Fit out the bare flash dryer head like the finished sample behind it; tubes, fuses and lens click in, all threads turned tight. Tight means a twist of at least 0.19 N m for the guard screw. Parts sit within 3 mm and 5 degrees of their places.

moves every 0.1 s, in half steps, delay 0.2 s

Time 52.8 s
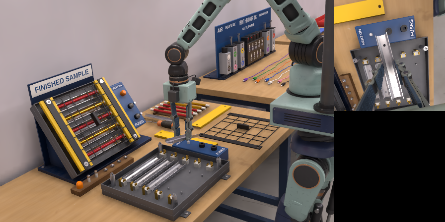C522 R496651562502600503584500446032e559520551

R482540406519508488500
R483540414517506490500
R488536435511504491500
R493532458506502494500
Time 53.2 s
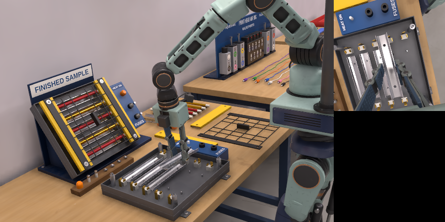C522 R492659541512598518581501441032e554537533

R497518483502500499500
hold
hold
hold
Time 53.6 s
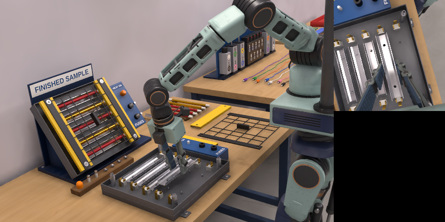C522 R492663536515597521581500441032e552544529

hold
R498520501
R498536501
R498536501
